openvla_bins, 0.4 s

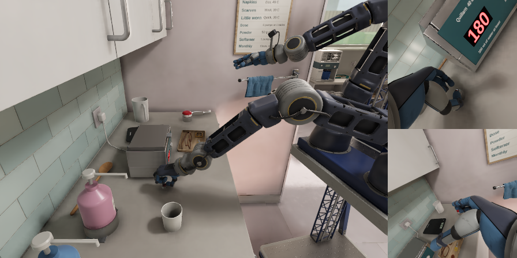R 188 -273 890, -93 37 6, -8 -36 93, 81, tips 13 -10 103, 18 89 104, 3 90 105, -11 90 102. L -115 208 808, -24 85 47, 95 31 -9, 8, tips 14 -25 91, 15 -54 92, 5 -36 62, -8 -34 55. Camera 562, 0 -90 -44

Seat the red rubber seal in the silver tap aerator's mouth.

128 128 128 128 128 128 255 128 128 128 128 128 128 128 128 128 128 128 128 129 125 126 128 128 128 25 128 128 128 128 128 128 128 128 128 128 128 128
